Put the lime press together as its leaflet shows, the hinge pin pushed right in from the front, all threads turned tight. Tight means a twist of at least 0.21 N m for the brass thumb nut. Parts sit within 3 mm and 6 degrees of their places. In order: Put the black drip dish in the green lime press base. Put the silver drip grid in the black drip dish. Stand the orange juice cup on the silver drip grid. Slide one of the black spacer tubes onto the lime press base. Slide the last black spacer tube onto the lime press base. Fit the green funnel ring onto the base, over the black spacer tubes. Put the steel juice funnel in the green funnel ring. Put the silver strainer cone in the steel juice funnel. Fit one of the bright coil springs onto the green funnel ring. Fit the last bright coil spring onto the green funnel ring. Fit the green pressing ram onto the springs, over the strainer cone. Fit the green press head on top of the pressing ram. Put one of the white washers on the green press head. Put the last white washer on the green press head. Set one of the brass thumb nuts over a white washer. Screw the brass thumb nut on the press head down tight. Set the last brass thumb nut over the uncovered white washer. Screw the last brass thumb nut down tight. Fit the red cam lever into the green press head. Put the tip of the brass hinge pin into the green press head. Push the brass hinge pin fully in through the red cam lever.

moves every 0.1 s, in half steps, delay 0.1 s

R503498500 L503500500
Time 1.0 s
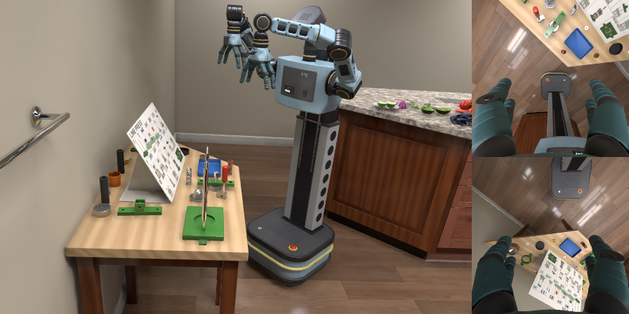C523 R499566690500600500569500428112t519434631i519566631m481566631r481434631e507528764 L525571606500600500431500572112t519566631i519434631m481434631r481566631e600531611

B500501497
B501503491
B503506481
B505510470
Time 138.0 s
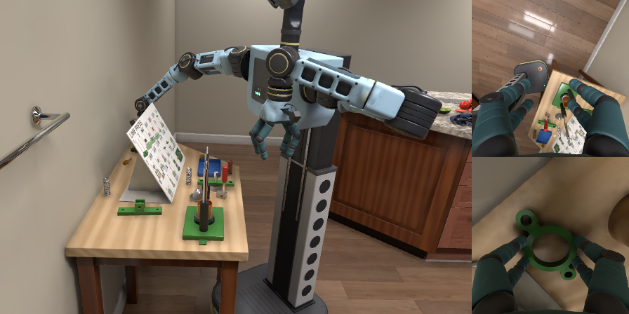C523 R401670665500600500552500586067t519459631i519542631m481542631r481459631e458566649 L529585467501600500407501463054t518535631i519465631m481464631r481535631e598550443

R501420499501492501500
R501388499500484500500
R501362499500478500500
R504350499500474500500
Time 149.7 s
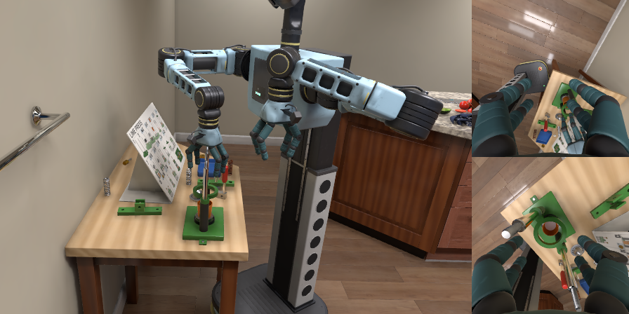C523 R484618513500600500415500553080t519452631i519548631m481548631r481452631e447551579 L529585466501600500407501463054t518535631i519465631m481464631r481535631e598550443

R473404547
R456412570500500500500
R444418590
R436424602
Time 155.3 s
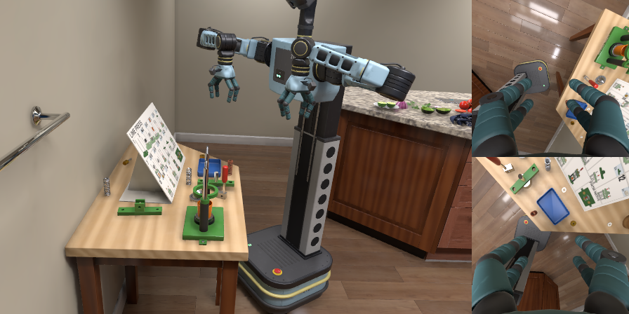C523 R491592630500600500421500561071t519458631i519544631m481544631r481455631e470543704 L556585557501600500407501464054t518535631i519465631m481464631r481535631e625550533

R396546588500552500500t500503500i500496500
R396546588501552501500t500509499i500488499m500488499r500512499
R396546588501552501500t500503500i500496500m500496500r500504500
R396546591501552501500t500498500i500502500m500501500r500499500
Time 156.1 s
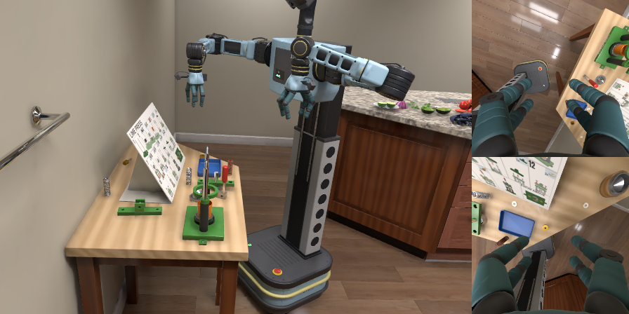C523 R458607657501600500465501594062t519461631i519539631m481539631r481461631e478551731 L556585557501600500407501464054t518535631i519465631m481464631r481535631e625550533

R395546589500552503500e516506526
R396546588500552503500e511506517
R396544588500552503500
R396544588501552501500
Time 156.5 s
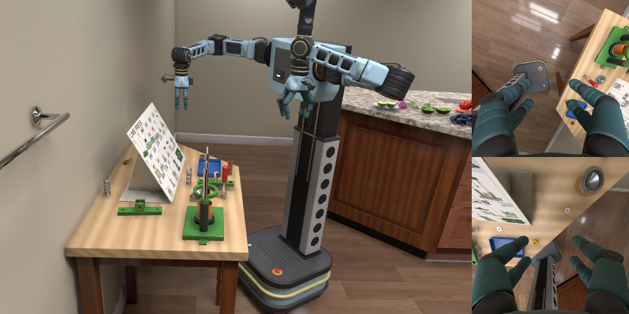C523 R442614671501600500492501600063t519460631i519540631m481539631r481460631e481552736 L556585557501600500407501464054t518535631i519465631m481464631r481535631e625550533

R396546588503552503500
R396552585503552503500
R399558582501552504500
R406568576500550503500
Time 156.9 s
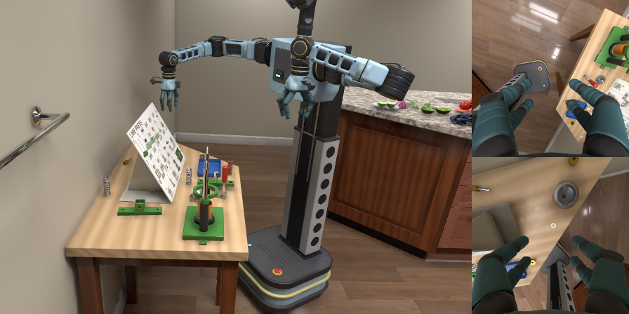C523 R426621684501600500520500598063t519460631i519540631m481540631r481460631e481554735 L556585557501600500407501464054t518535631i519465631m481464631r481535631e625550533

R415578570500550503500
R433588557500548503500
R452594542501544504500
R471590524501532504500
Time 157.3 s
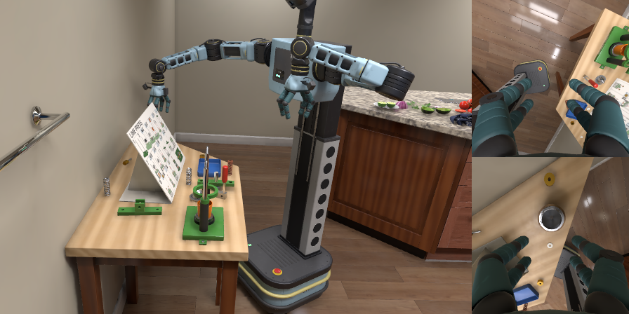C523 R412633695502600499546500589063t519460631i519540631m481540631r481460631e477558729 L556585558501600500407501464054t518535631i519465631m481464631r481535631e625550533

R485578514501522504500
R494558505
R500538500
R500520497
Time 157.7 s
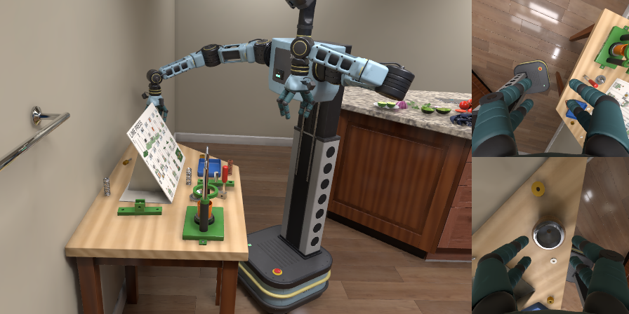C523 R408646699501600500558500581063t519460631i519540631m481540631r481460631e475564723 L556585557501600500407501464054t518535631i519465631m481464631r481535631e625550533

hold
hold
hold
hold
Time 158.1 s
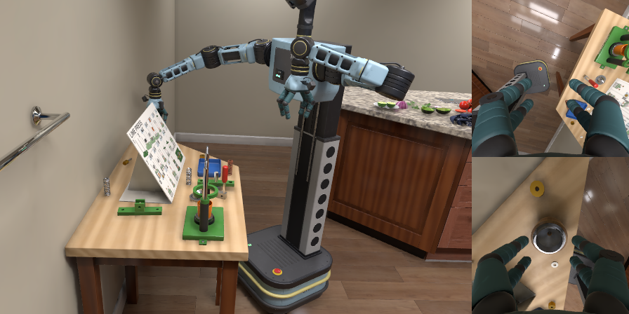C523 R407649699500600500559500581063t519460631i519540631m481540631r481460631e475565722 L556585557501600500407501464054t518535631i519465631m481464631r481535631e625550533

hold
hold
R504498499
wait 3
R503520497
R503540497
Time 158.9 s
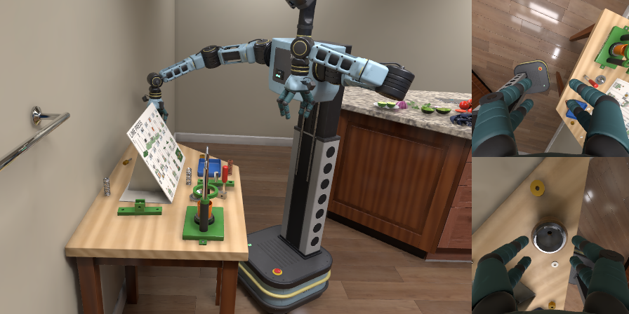C523 R408649698500600500559500581063t519460631i519540631m481540631r481460631e475565722 L556585557501600500407501464054t518535631i519465631m481464631r481535631e625550533

R503554497
R501552499
R503536500
R503520500
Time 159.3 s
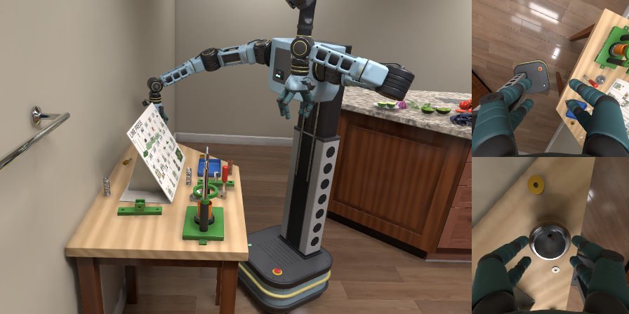C523 R408656698500600500559500581063t519460631i519540631m481540631r481460631e474569719 L556585557501600500407501464054t518535631i519465631m481464631r481535631e625550533

hold
Rt500506500i500494500m500494500r500506500
Rt500512500i500488500m500488500r500512500
Rt500512500i500488500m500488500r500512500
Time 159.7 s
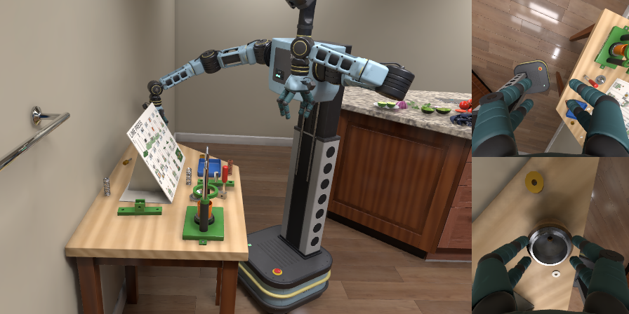C523 R408658698500600500559500581061t519462631i519539631m481539631r481461631e474570717 L556585558501600500407501464054t518535631i519465631m481464631r481535631e625550533

Rt500501500i500499500m500499500r500501500
Rt500502500i500495499m500496499r500504499
Rt500506498i500488497m500489497r500510497
Rt500509498i500485497m500485497r500514497
Rr500513497
hold
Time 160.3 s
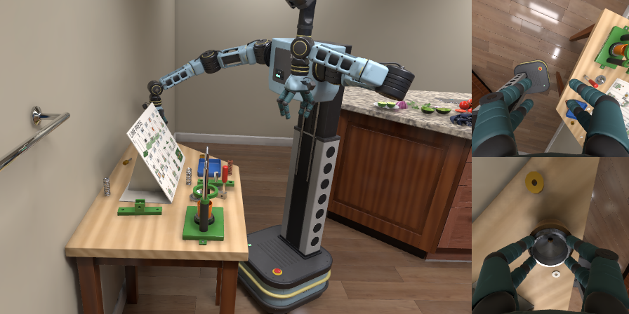C523 R408658698500600500559500581044t519470630i519530631m481530631r481470631e474570717 L556585557501600500407501464054t518535631i519465631m481464631r481535631e625550533

hold
R503482500
R501464501
R501434501
R503412500
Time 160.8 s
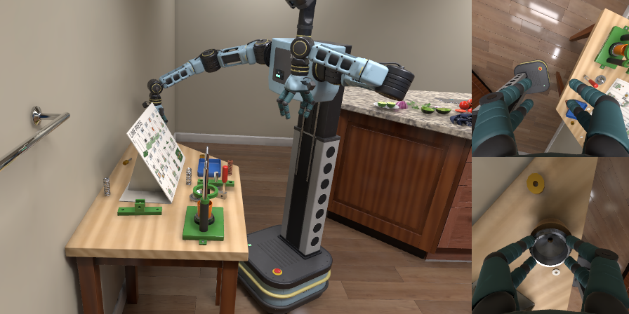C523 R408656698500600500559500581044t519470630i519530631m481530631r481470631e475569719 L556585557501600500407501464054t518535631i519465631m481464631r481535631e625550533

R506396497501500499500
R510392493
R523400484e507454534
R539410472e514458539
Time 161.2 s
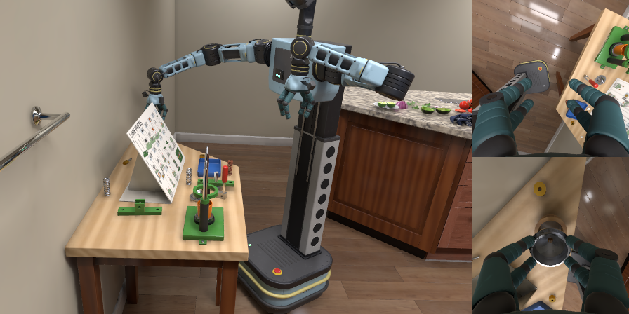C523 R408640697500600500559500581044t519470630i519530631m481530631r481470631e476562725 L556585558501600500407501464054t518535631i519465631m481464631r481535631e625550533

R560424456e518464540
R577434439e520472539
R592446429
R602456419
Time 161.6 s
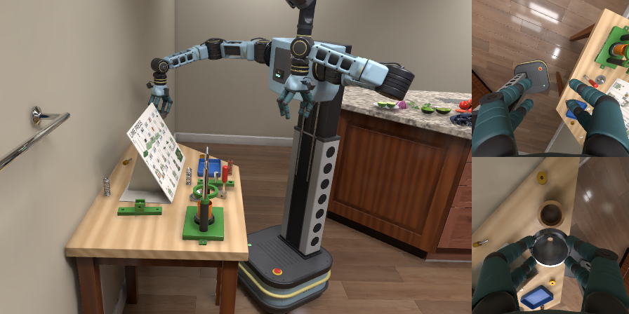C523 R417629690499600501559500581044t519470630i519530631m481530631r481470631e478556732 L556585558501600500407501464054t518535631i519465631m481464631r481535631e625550533

R608464417
R610470415
R611472414
R611474414
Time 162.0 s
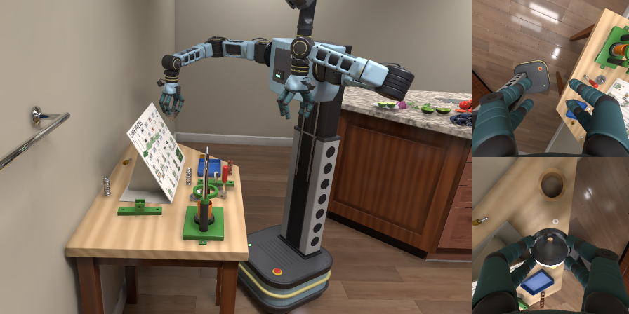C523 R433623678499600501559500581044t519470630i519530631m481530631r481470631e481554736 L556585557501600500407501464054t518535631i519465631m481464631r481535631e625550533

R611476414
R611476414
R611476414e477488467
R605476416e476488459
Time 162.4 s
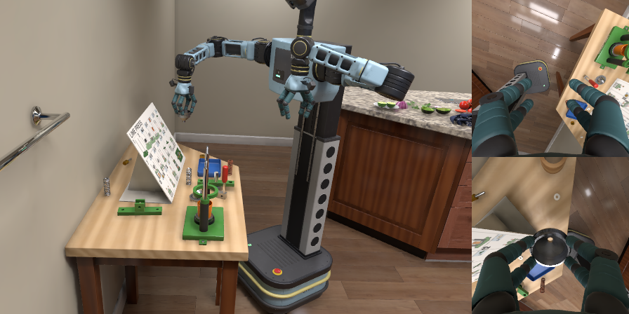C523 R449619664499600501559500581044t519470630i519530631m481530631r481470631e480554734 L556585557501600500407501464054t518535631i519465631m481464631r481535631e625550533

R579482438
hold
hold
hold
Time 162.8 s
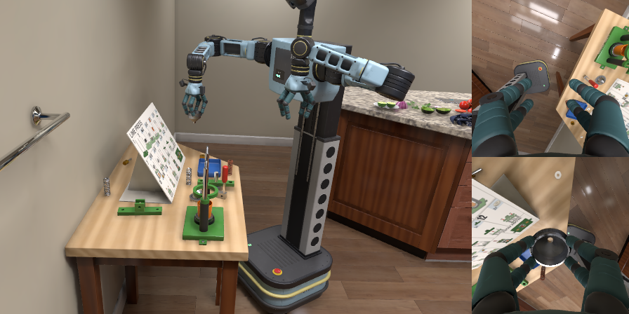C523 R461617655500600501559499581044t519470630i519530631m481530631r481470631e477552729 L556585557501600500407501464054t518535631i519465631m481464631r481535631e625550533

R504500502
hold
hold
B500507500
B499519501
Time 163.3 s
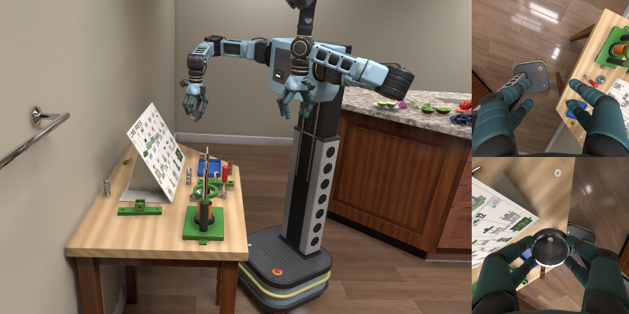C523 R461617655500600501559499581044t519470630i519530631m481530631r481470631e477552729 L556585557501600500407501464054t518535631i519465631m481464631r481535631e625550533

B498533502
B497544503
B497553503
B497560503
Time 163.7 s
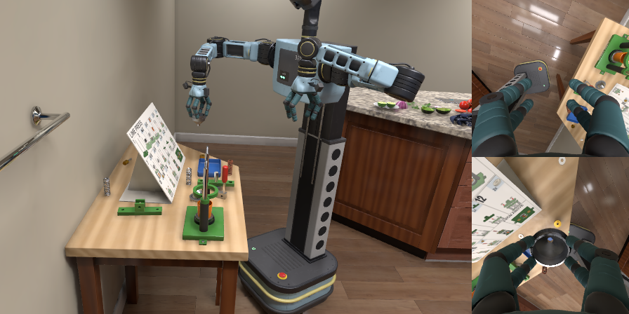C523 R467617645501600500559499581044t519470630i519530631m481530631r481470631e483552719 L562585548501600500407501463054t518535631i519465631m481464631r481535631e633550524

B497562503
B496561503
B496556503
R501498504 B497549503
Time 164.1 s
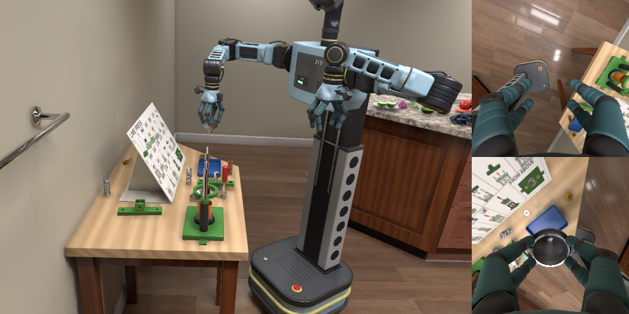C523 R482617623500600501558499582044t519470630i519530631m481530631r481470631e497552698 L578585527501600500407501463054t518535631i519465631m481464631r481535631e648550504

B498538502
B499526501
B500512501
B505505500
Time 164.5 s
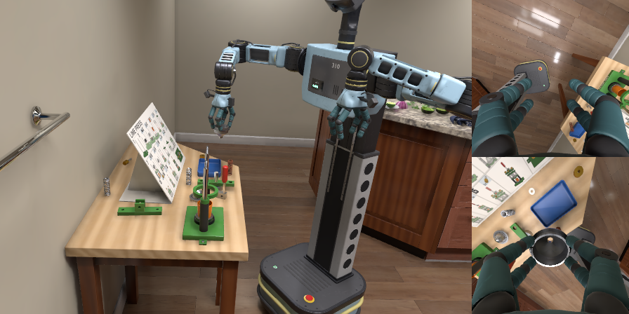C523 R493617608500600501557499582044t519470630i519530631m481530631r481470631e506552684 L589585513500600501407501462054t518535631i519465631m481464631r481535631e658550491

B514507499
B526514498
B537521497
B546526496
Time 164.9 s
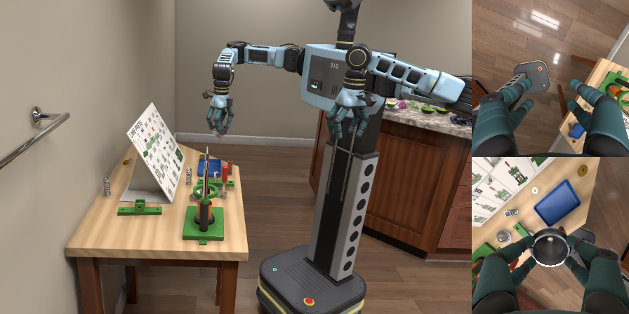C523 R490617606500600500558500582044t519470630i519530631m481530631r481470631e504552678 L586584510501600499407500462054t518535631i519465631m481464631r481535631e656550485

B552530496
B556532496
B558533496
B557532496
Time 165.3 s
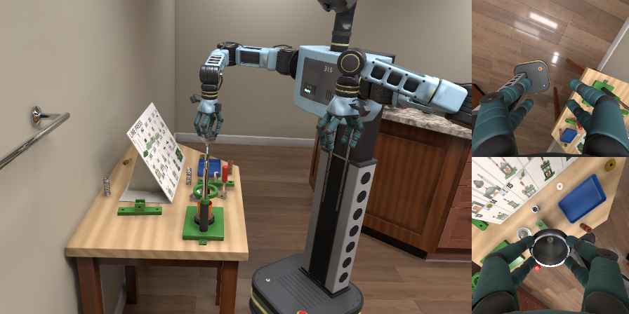C523 R479617584500600501558499581044t519470630i519530631m481530631r481470631e493552658 L574585487501600500407501463054t518535631i519465631m481464631r481535631e643550463

B553530496
B547526496
B539522497
B529517498
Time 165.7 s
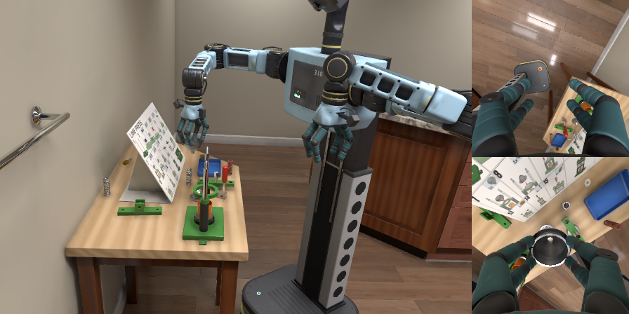C523 R467617563501600501559499580044t519470630i519530631m481530631r481470631e482552637 L561586465501600500407501464054t518535631i519465631m481464631r481535631e630550441

B518511499
hold
hold
hold
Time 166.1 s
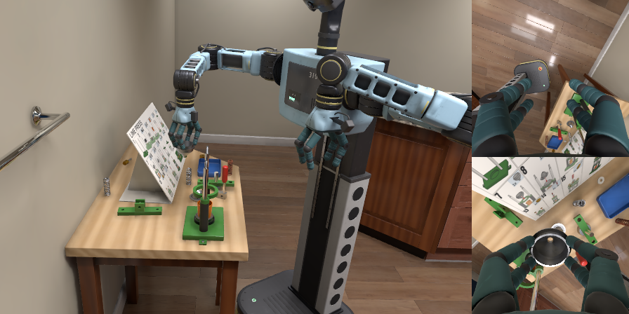C523 R462617554500600501560499580044t519470630i519530631m481530631r481470631e478552629 L556585456501600500406501465054t518535631i519465631m481464631r481535631e625550432

hold
hold
hold
hold
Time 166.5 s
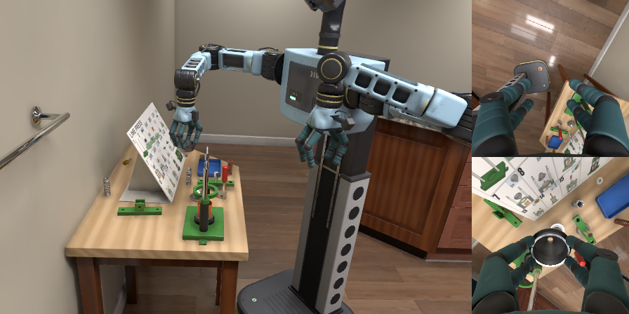C523 R462617556500600500560499580044t519470630i519530631m481530631r481470631e478552629 L556585458501600500406501465054t518535631i519465631m481464631r481535631e625550432

hold
hold
hold
hold
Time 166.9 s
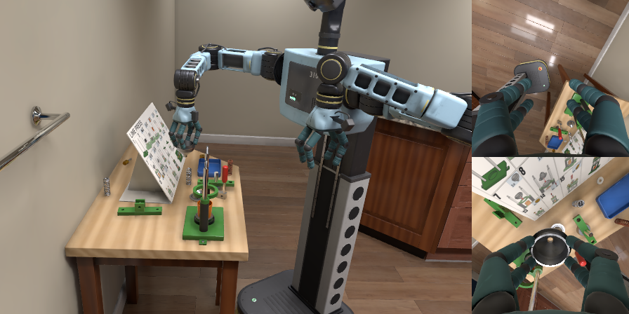C523 R462617555500600501560499580044t519470630i519530631m481530631r481470631e478552629 L556585457501600500406501465054t518535631i519465631m481464631r481535631e625550432

R506468489500504500500
R514436476499510501500
R523402460499514501500
R530388447499518501500
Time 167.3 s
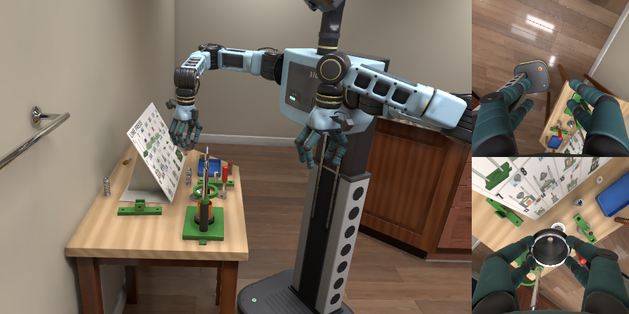C523 R463613554500600500561500579044t519470630i519530631m481530631r481470631e478551629 L556585457501600500406501465054t518535631i519465631m481464631r481535631e625550432

R537386434500518500500
R543394422500518500500
R549414411501518499500e475456408
R552436403500518500500
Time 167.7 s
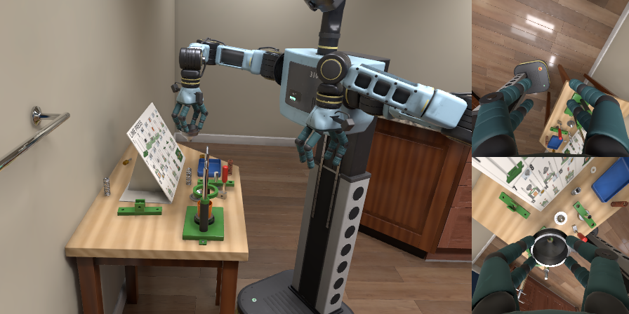C523 R467596545499600500568500573044t519470630i519530631m481530631r481470631e475546621 L556585457501600500406501465054t518535631i519465631m481464631r481535631e625550432

R557462393500518500500
R560484388500518500500
R557508393499518499500
R553528404497516500500
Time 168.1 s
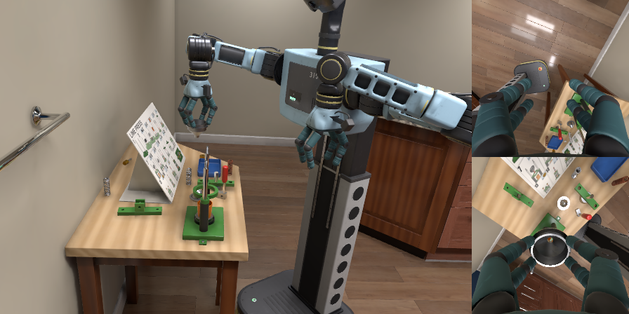C523 R476588528500600501575500566044t519470630i519530631m481530631r481470631e471541604 L556585457501600500406501465054t518535631i519465631m481464631r481535631e625550432

R541548427497514500500
R532566446497512500500
R518588470497510500500
R511608485
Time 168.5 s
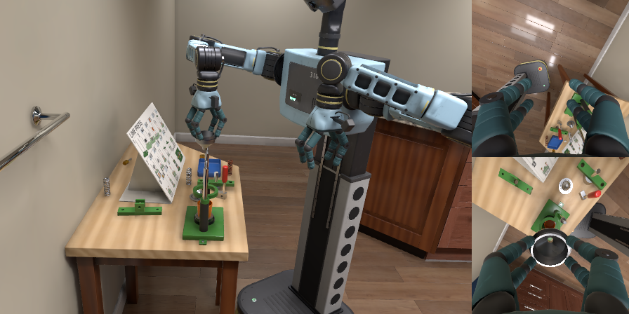C523 R483594515500600501580500560044t519470630i519530631m481530631r481470631e471542590 L556585457501600500406501465054t518535631i519465631m481464631r481535631e625550432

R504622496
R501628501
R501624504
R500614506e502544490
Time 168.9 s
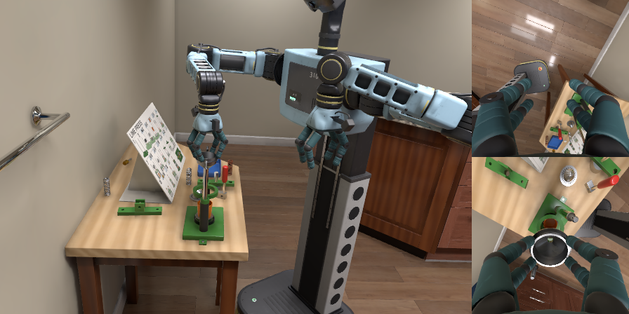C523 R484612512500600500582500557044t519470630i519530631m481530631r481470631e471550587 L556585457501600500406501465054t518535631i519465631m481464631r481535631e625550432

R500598506
R501580504
R501552504i501487497m501488497r501512497
R501528504i501487497m501488497r501512497
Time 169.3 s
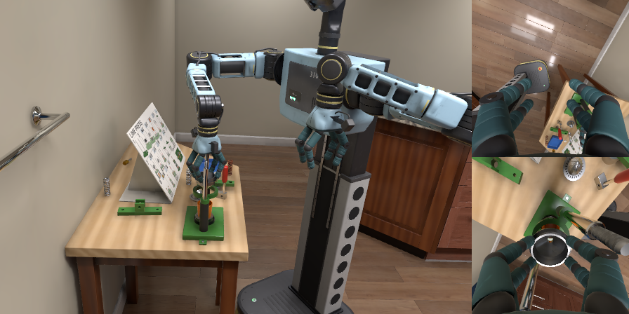C523 R484628512500600500582500557044t519470630i519530631m481530631r481470631e471556586 L556585457501600500406501465054t518535631i519465631m481464631r481535631e625550432

Ri501487497m501488497r501512498
hold
hold
hold
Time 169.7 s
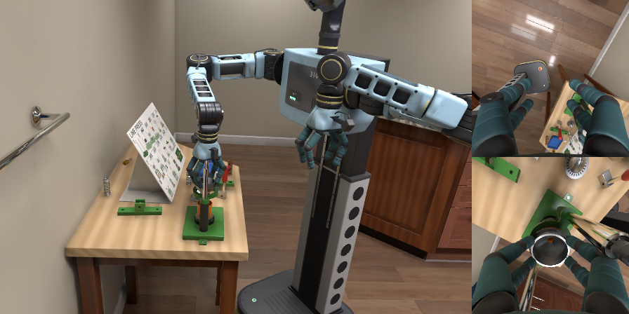C523 R484631512500600500582500557044t519470630i519530631m481529631r481470631e471558586 L556585457501600500406501465054t518535631i519465631m481464631r481535631e625550432

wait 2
R498500504t499508498i501487497m501488497r501512497
Ri501487497m501488497r501512497
Ri501487497m501488497r501512497
Ri501487497m501488497r501512497
Ri501487497m501488497r501512498
R501498504i501487497m501488497r501512498
Ri501487497m501488497r501512498
Ri501487497m501488497r501512498
Ri501487497m501488497r501512497
Ri501487497m501488497r501512497
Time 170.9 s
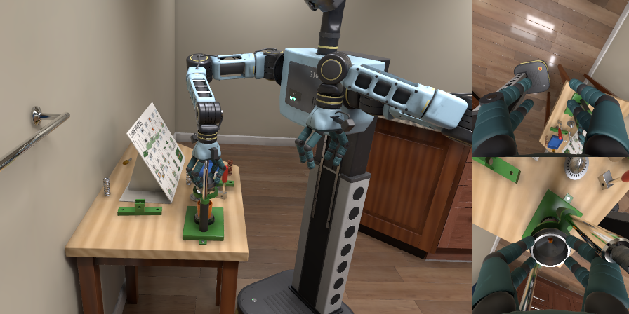C523 R484632513500600500582500557044t518470630i519530631m481530631r481470631e471558586 L556585457501600500406501465054t518535631i519465631m481464631r481535631e625550432

Ri501487497m501488498r501512498
Ri501487497m501488498r501512498
Ri501487497m501488498r501512498
R501500501i501487497m501487497r501512498
R503502503
R503506503
R501508504
R501510504
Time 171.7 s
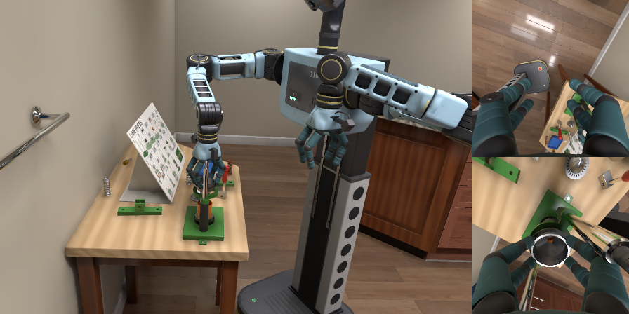C523 R484632513500600500582500557044t518470630i519530631m481530631r481470631e471558586 L556585457501600500406501465054t518535631i519465631m481464631r481535631e625550432

R500510503
R501512501
R501512501
R501512501
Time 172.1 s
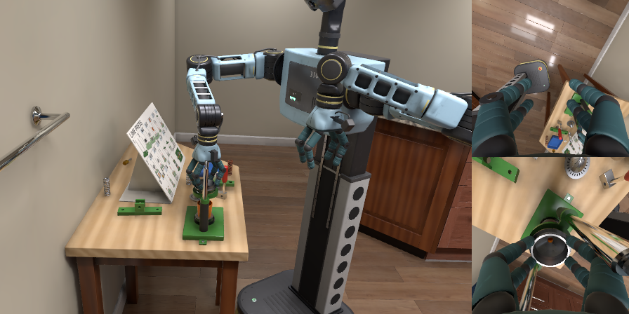C523 R484634513500600500582500557044t518470630i519530631m481530631r481470631e471559586 L556585457501600500406501465054t518535631i519465631m481464631r481535631e625550432

R500510503
R500510503
R501510504
R501508504
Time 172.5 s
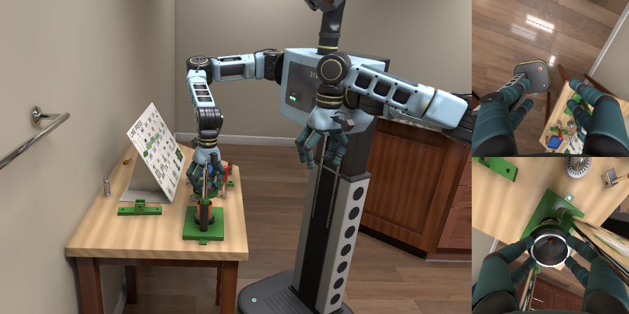C523 R484636513500600500582500557044t518470630i519530631m481530631r481470631e471560586 L556585457501600500406501465054t518535631i519465631m481464631r481535631e625550432

hold
R500498503
hold
hold
hold
